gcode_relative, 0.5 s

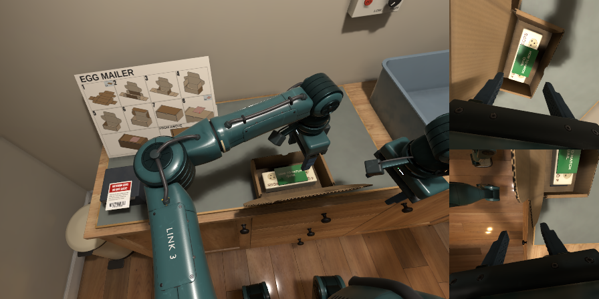R 335 -156 209, 6 0 -100, 97 25 6, 57. L 454 -5 194, 1 -2 -100, 99 15 1, 72. Base. Camera 163 174 718, 53 2 -85, -10 -99 -8

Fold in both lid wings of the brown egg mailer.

T1 G91 G1 X0.0 Y0.7 Z0.4
T2 G91 G1 X-33.7 Y38.5 Z11.7 A-1.4 B0.7 C43.3 S71.8
